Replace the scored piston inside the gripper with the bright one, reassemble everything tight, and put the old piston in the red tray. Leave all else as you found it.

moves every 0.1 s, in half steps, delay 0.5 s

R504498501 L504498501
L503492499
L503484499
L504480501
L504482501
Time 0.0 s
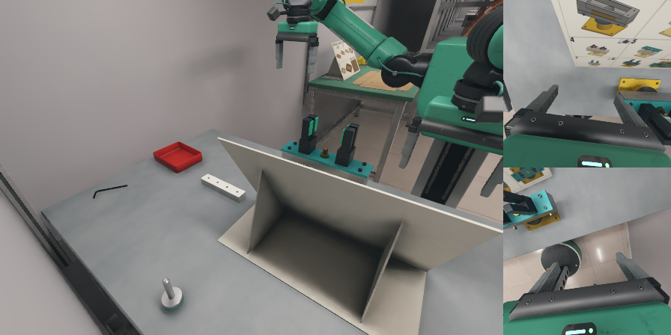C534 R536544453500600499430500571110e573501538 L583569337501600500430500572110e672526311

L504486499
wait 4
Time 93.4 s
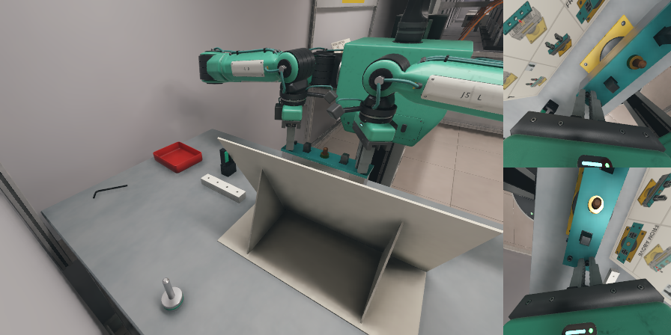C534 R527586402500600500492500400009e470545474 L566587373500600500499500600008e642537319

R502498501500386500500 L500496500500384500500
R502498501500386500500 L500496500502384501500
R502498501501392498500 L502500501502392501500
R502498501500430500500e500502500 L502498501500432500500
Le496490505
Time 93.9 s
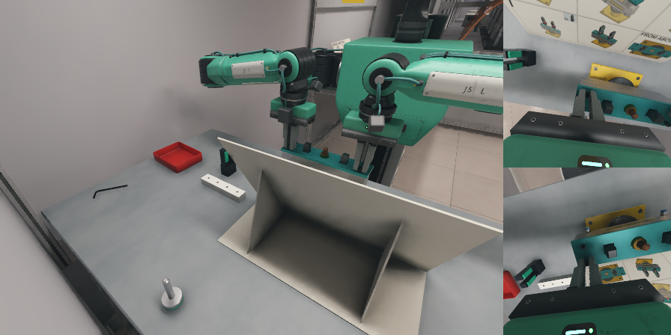C534 R527586402500600500582500443009e470548473 L566587373500600500413500549008e642532320

R502498501 L502498501500496500500
hold
hold
hold
hold
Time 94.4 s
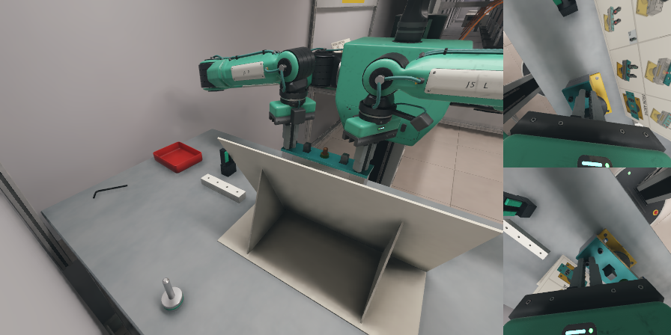C534 R527586402500600500595500531009e470550472 L566587373500600501408500461009e643527321

R502498501500500500510 L502498501500500500510
hold
hold
hold
R504492501 L504492501
R504482501 L504482501
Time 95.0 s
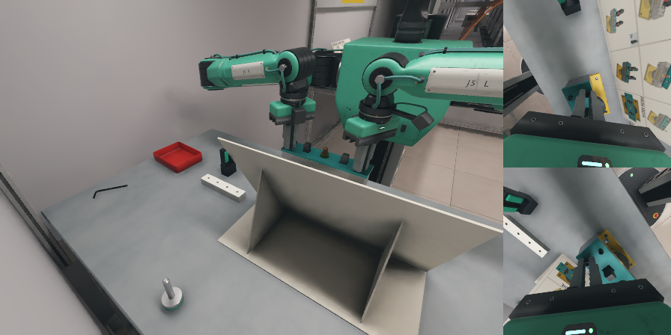C534 R527586402500600500595500532009e470550472 L566587373500600501409500459008e643526321

R503476500500510500500 L504478501499510502500
R503476500500530500500 L503480500499528502500
R506476499500554500500 L508482496500550500500
R511474496500576500500 L516482492500570500500
R519474492500588500500 L523484490500580500500
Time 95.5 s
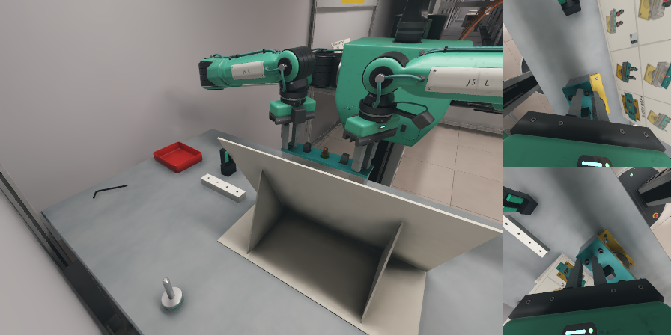C534 R527585402500600500595500532019e470550472 L566586373500600501409501459018e643526321

R526476489500592500500e507470478 L527486488500584500500e523512493
R530480487500592500540e509468474 L527488488500584500517
R529482485499594502540e511472468 L527488488497584500500
R532486484499594502540e511476468 L528492486498584499500
R532492484500592500538e513474470 L528494486500584500500
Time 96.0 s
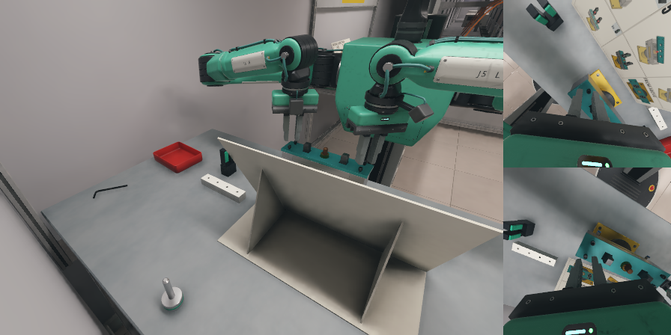C534 R528579402500600500599500488019e471546471 L568581372500600501400500499018e645526320

R532494484500592500500 L528494486500584500500
R534496485500592500500 L528492486500586500500
R534500485500592500500 L530494487498584499500
R534502485500592500500e515478471 L527494488500584500500
R532504484500588500500e516474472 L527494488500584500500
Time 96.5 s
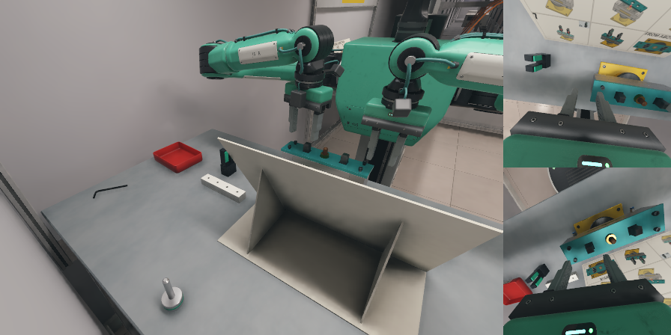C534 R536575398500600499557500418072e473538464 L575579368500600500427500569035e652529318

R531508486500578500500 L528496486500584500500
R526512489500562500500 L528496486497580500500
R519518492500544500500 L527496488497572500500e527512498
R511526496500526500500 L523496490500558500500e523508500
R507536500 L519496492500540500500
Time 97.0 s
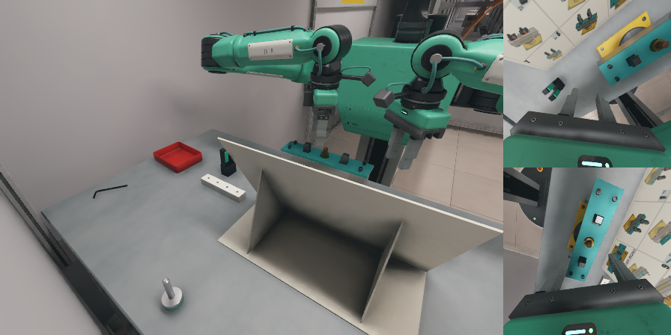C534 R544575393500600500477500403082e477532456 L582577364500600501496499600035e660535316

R502540504500502500500 L514498495500524500500
R500536503 L508498499
R500526503 L504498501
R500516503
R500510503
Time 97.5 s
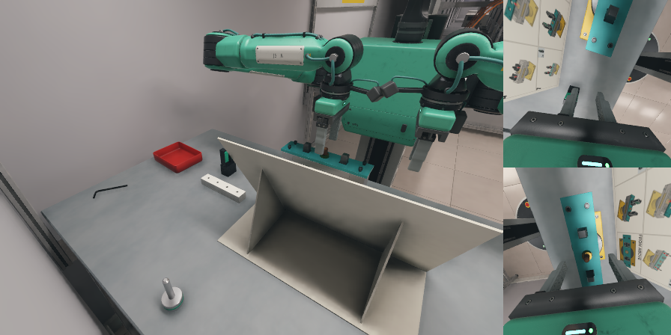C534 R549580390500600500438500421082e479530451 L588577360500600501556500583035e667539315

hold
R502502501500500500460
R502500501500500500460
R502500501498500499460
R500498503498500499460
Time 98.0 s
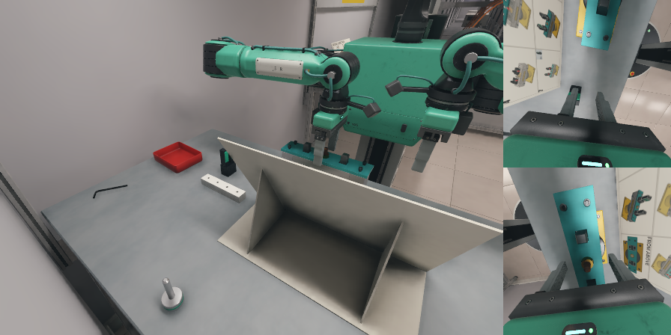C534 R549587391500600500438500421082e479534450 L590577360500600501562500579035e669540315

R500498503499500502490
R500498503499500502490
R502498501500500500490
hold
hold
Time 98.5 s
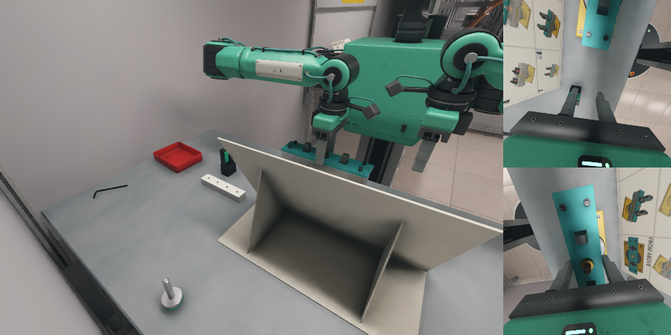C534 R549588390500600500438500421058e479535450 L590577360500600501562500579035e669540315

hold
hold
R502494501
R502490501
R502488501
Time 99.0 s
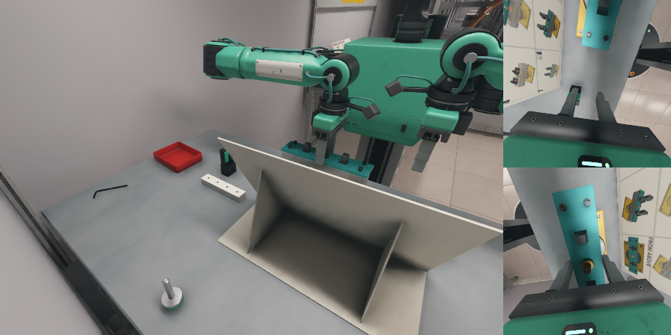C534 R549588390500600500438500421058e479535450 L590577360500600501562500579035e669540315

R502486501
R502488501
R500488503
hold
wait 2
R502492501
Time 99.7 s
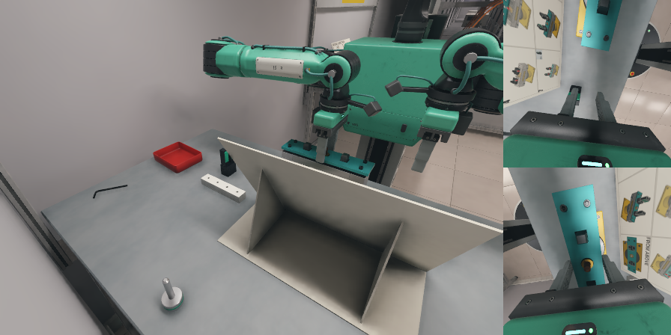C534 R549586390500600500438500421058e479534450 L590577360500600501562500579035e669540315

R502484501e502488501
R502474501
R500466503 L500498503
R500456503 L493498510
R498448506 L481498518
R479454524 L464496531
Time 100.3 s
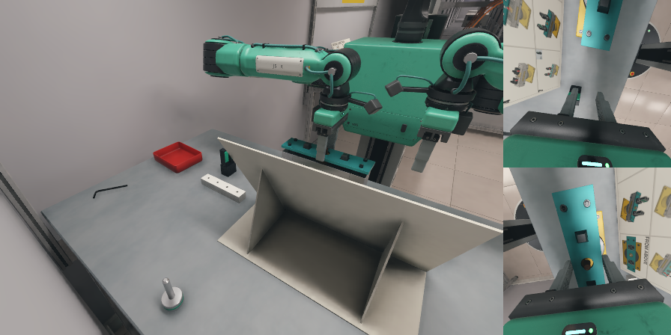C534 R549585390500600500438500421058e479534450 L590577360500600501562500579035e669540315

R458464546 L450496542
R438478568e469502590 L433496555
R429490579e467512606 L424498563
R426498584e470520615 L419502567
R425502581502500501500e476524617 L421506563
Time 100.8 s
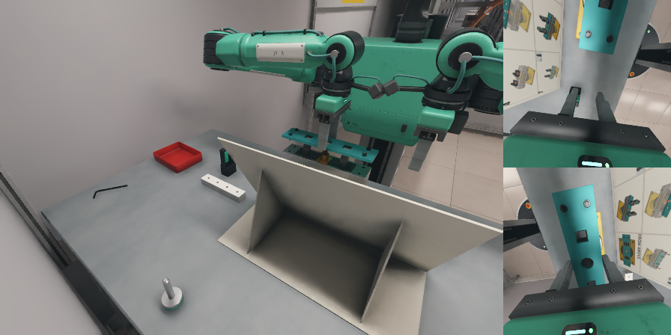C534 R549576391500600500438500421058e480528451 L588576361500600501562500579035e667539315

R427510580 L436516554
R429516579 L455526539
R431522578 L477534520
R435530576 L494536508e492514501
R439544569 L503534500e502514497
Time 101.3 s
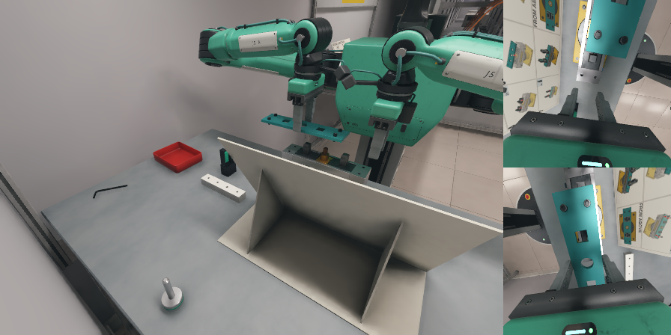C534 R534572407500600500438500421058e472530475 L571576375500600500562500579035e643537319

R444560563502500504500 L504528498
R457578550 L503520500
R471592535 L503512500
R483598522 L503506500
R493600512e507522520 L503502500500500500464
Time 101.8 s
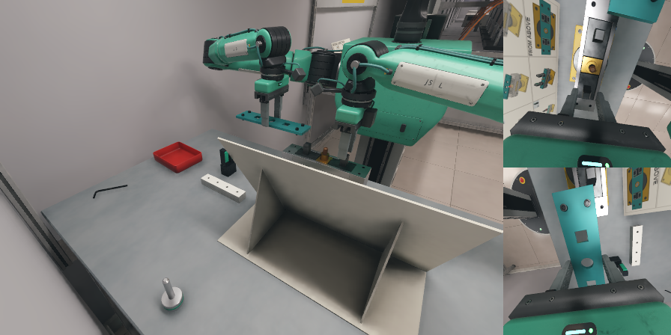C534 R514577428500600500439500421058e471540507 L559584384500600500562500579035e630539323

R498588506e502516507
R502570501e500512497
R504554501
R504538501
R503524500
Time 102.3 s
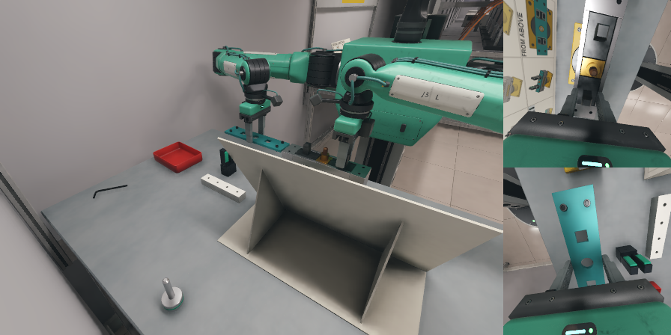C534 R503599440499600501438500421058e475550527 L559589383500600501562500579035e630541322

R503514500
R503510500
R502508501
hold
hold
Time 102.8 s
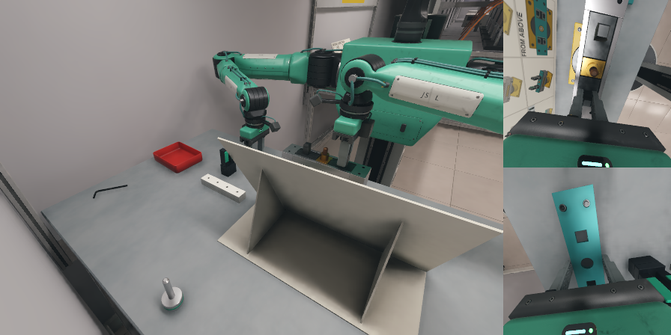C534 R503618440498600501438500421058e475553527 L559589383500600501562500579016e630541322

R502504501502500501524
hold
hold
hold
hold
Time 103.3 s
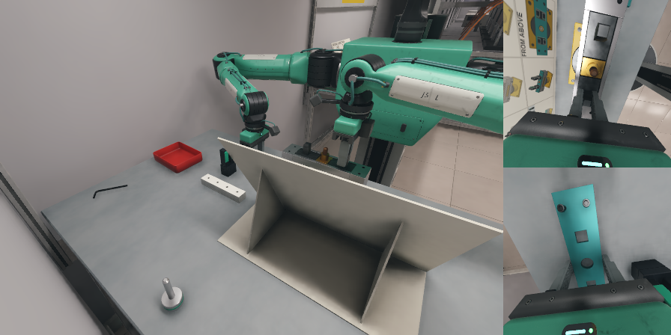C534 R503621440499600501438500421058e475554527 L559589383500600501562500579016e630541322

R502490501 L503494500
R503476500 L503488500
R507460498 L504480501
R512448491 L504472501
R520436480 L504466501
R530428467500500500460 L507460498
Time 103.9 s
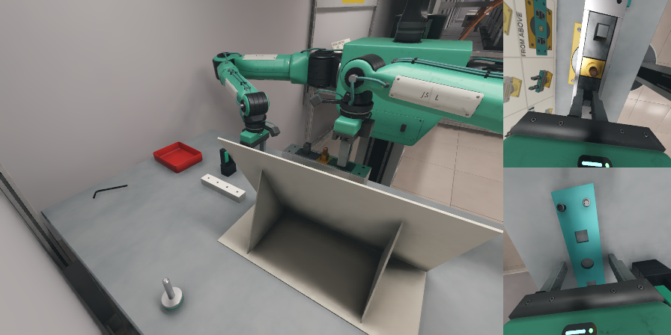C534 R503621440499600501438500421081e475554527 L560589383500600501562500579016e630541322

R541426456498500499460 L520460487
R546428450498500499460e480470424 L538464474
R550432445500500500480 L561474456
R552434442 L578490441
R556440440 L583518438
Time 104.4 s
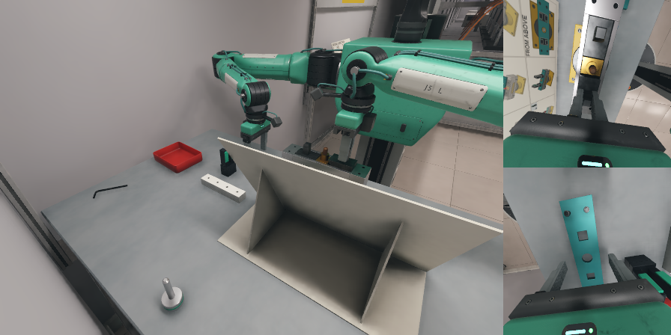C534 R504611438499600501438500421082e474552525 L560584383500600501562500579016e630539322

R556444440 L576540443
R557448438498500499500e502462401 L566562453e589540485
R557452438 L555576461
R560456435 L542588472
R560466435 L527592481
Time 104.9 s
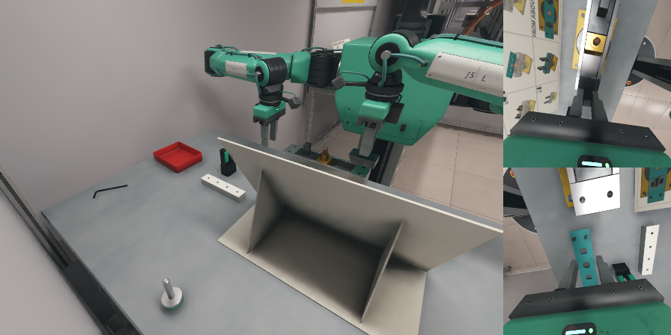C534 R516593425499600501439500421036e469545504 L571578375500600501562500579016e644537318

R551486443498500499500 L516584489
R539508459 L508568496
R522526481e507508468 L502552501
R508538496e501514488 L500540503
R500536503 L500526503
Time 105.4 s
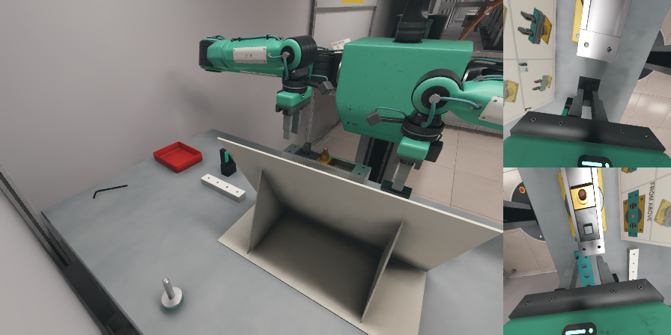C534 R530579408499600500438500421036e471535477 L586595362500600501562500579016e666549314

R500528503 L500516503
R502518501 L500508503
R502510501 L502504501
R500506503
L502502501
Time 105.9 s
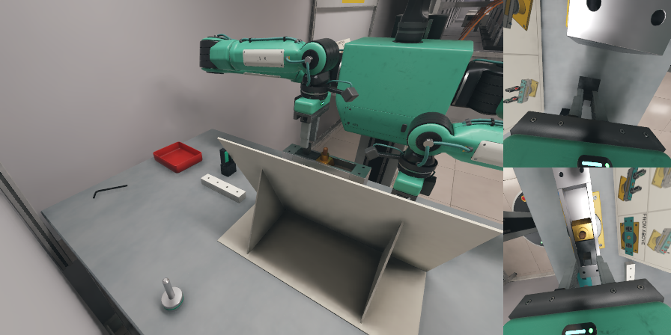C534 R539582399500600500438500421036e474534464 L588614361500600501562500579016e669559315

hold
hold
R502500501500500500464
hold
hold
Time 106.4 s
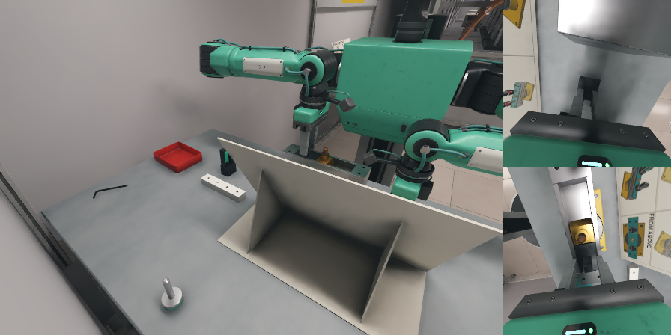C534 R539587399500600500438500421036e473537464 L588616361500600501562500579016e670561315

R502498501
hold
hold
L502506501500500500520
hold
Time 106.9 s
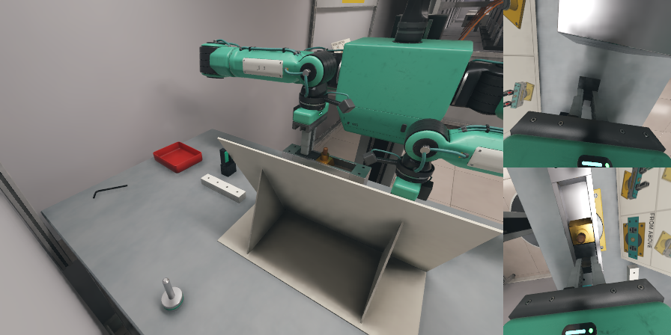C534 R539588399500600500438500421016e473538464 L588616361500600501562500579016e670561315

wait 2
R502496501 L500490503
R502490501 L500480503e496484499
R502484501 L500466503
R502476501 L500450503
R502470501 L494432508
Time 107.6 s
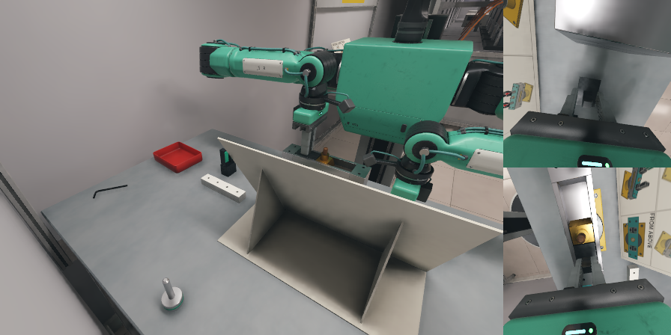C534 R539588399500600500438500421016e473538464 L588617361500600501562500579036e670561315

R500460503 L486416515
R490458507 L475408523500500500506
R469460511 L462408534
R440470520 L449414544e419446511
R414486527 L437426553e411448515
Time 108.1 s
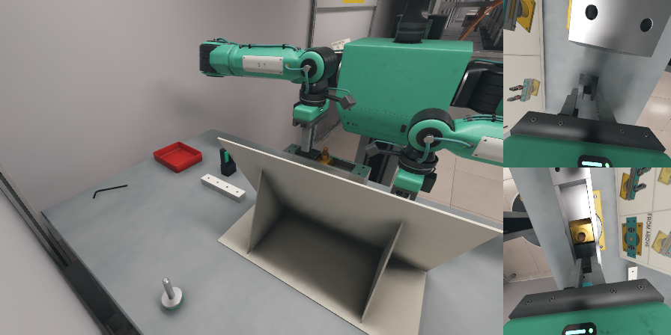C534 R539585398500600500438500421016e473536464 L588609361500600501562500579036e669557314

R401506535 L428438558
R402528533e486532585 L423452562
R411548528e489536577 L420464565
R423566525e494536564 L419480567
R443580519e496540548 L425496561
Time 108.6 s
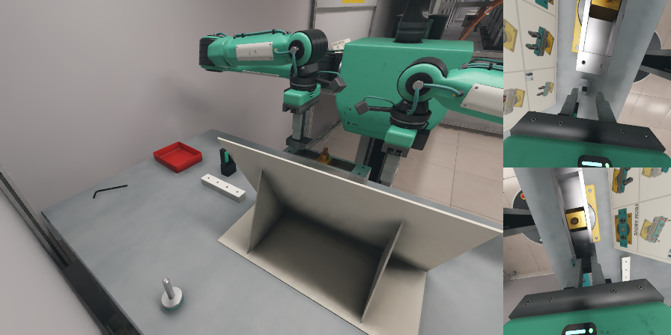C534 R530576401500600500438500421016e472534470 L578586369500600500562500579036e656545315

R459592514e497544533 L437512553
R476592509e498542519 L459526534
R491582506e500534507 L483540515
R502564501e499524502 L500542503
R506546499500500500500e498516496 L506536499
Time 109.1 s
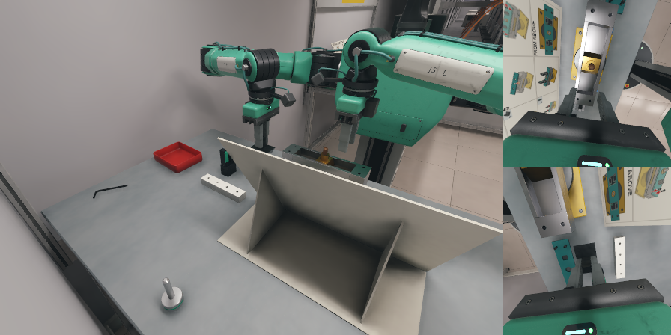C534 R506589409500600500438500421016e469542491 L557577385500600500562499579042e629535324

R504530501 L503526500
R503520502 L502518501
R502512501 L502508501
R503506500 L504504501
R503502500
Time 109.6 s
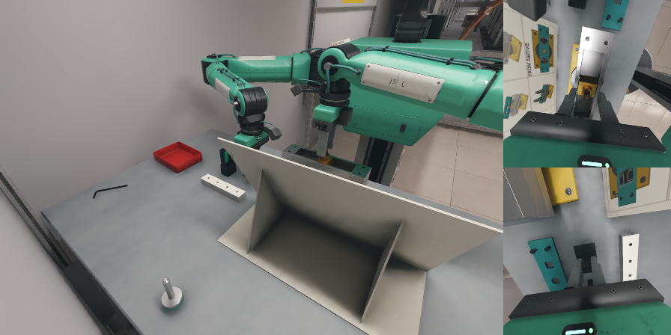C534 R501611410500600500438500421016e469551497 L549585391500600500562500579042e618538329

hold
hold
L503500500500500500460
L503500500500500500460
L503498500500500500462
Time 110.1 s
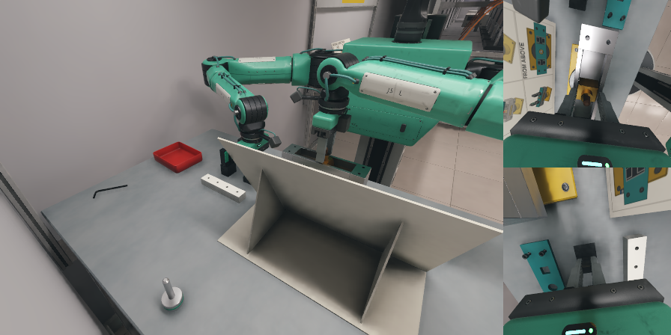C534 R500615410500600500438500421016e469553497 L549589392500600501562500579042e618541328

hold
hold
hold
hold
hold
hold
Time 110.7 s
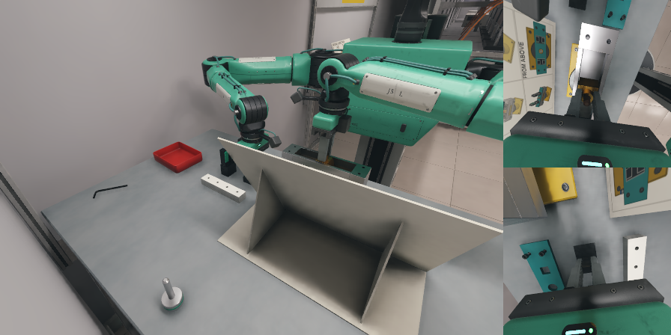C534 R500615410500600500438500421016e469553497 L549589391500600501562500579021e618541328

hold
R503506500500500500520
hold
R503504500
hold
L504494501
L504488501
R503490502 L503478500
R504480501 L503470500
R503466500 L502458501
R504454498 L503450502
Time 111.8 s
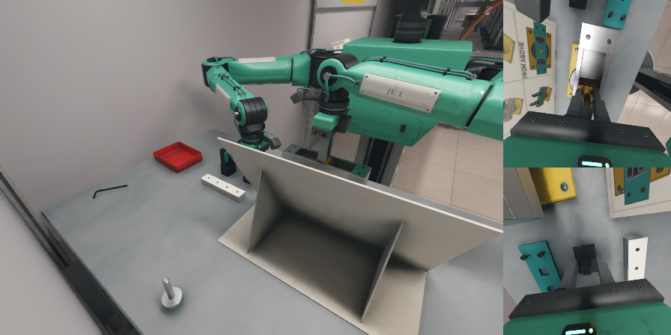C534 R500616410500600500438500421036e469554497 L549589391500600501562499579021e618541328

R510440497 L504446501
R516424495 L504442501
R527416491500500500503 L517448491
R541414486e501460466 L540458470
R554420478 L566472450
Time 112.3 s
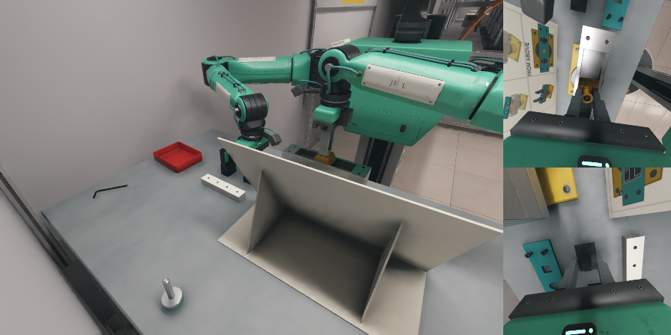C534 R501613410500600500438500421036e469553497 L549584391500600501562500579021e618538329

R565428474 L584486436e592502459
R573438470 L591496431e603504460
R579446469 L591500431e615488467
R584456469 L590502435e618488474
R587466468 L586502437e613500481
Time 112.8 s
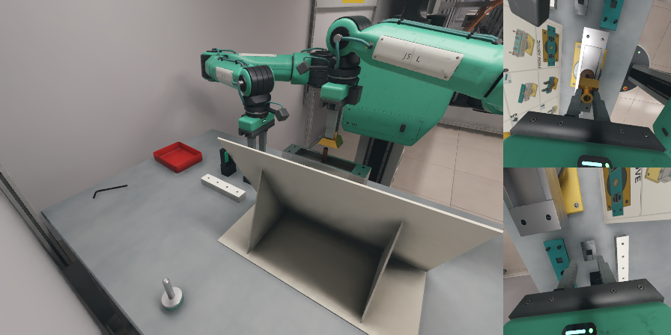C534 R506594408500600499438499421039e469545493 L553571389500600500562500579021e622532328

R589476465 L578504444
R591488464 L564504453
R585500467 L545502467
R572512475e529490429 L527500481
R547526485 L513498493
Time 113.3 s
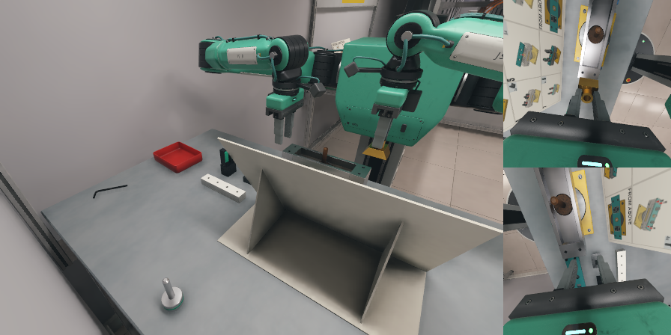C534 R524578401500600500438500421039e471536475 L575570371500600500562500579021e650531318

R521538496
R504542501 L500496503
R500536503
R500526503
R502516504
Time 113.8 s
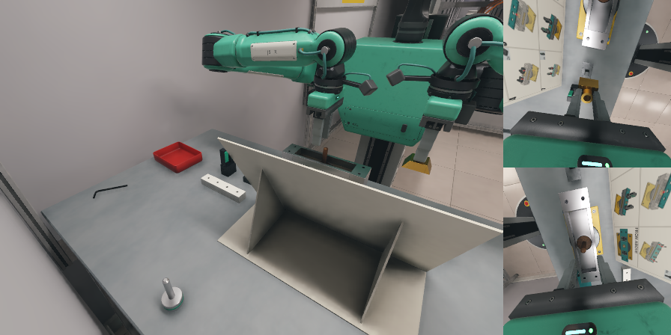C534 R547576391500600500438500421039e478530453 L590572360500600501562500579021e669534316

R500508503
R500504503
hold
R502500501
R502498501500500500461
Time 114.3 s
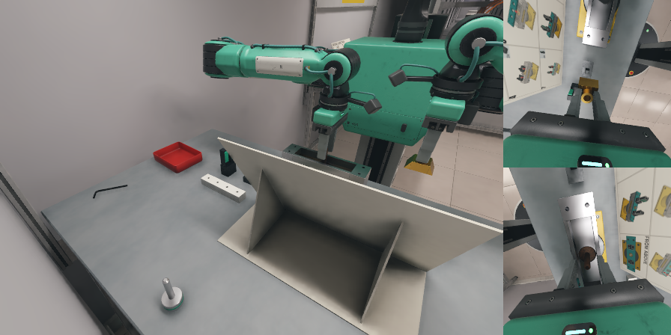C534 R549586390500600500438500421039e479535450 L590572359500600501562500579021e670534316

hold
hold
hold
hold
hold
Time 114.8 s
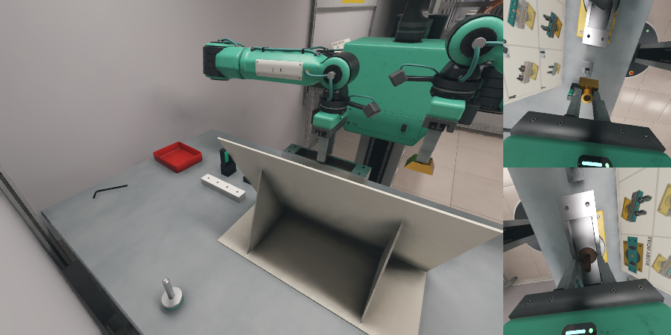C534 R549587391500600500438500421039e478536450 L590572359500600501562500579021e670534316

hold
hold
L499498504
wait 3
R500492503
R500486503
R500478503
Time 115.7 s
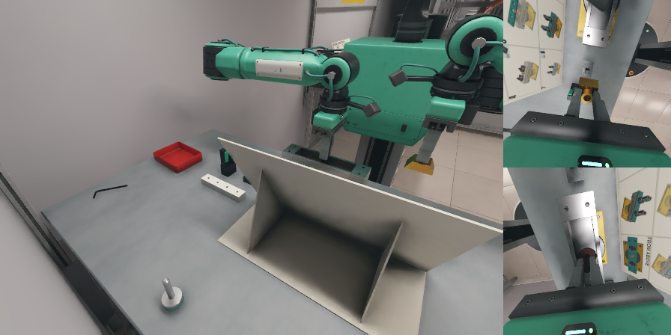C534 R549587390500600500438500421011e478536450 L590572359500600501562500579021e670534316

R502472501
R502464501
R500460503
R500454503
R496452505500502500500e505472506
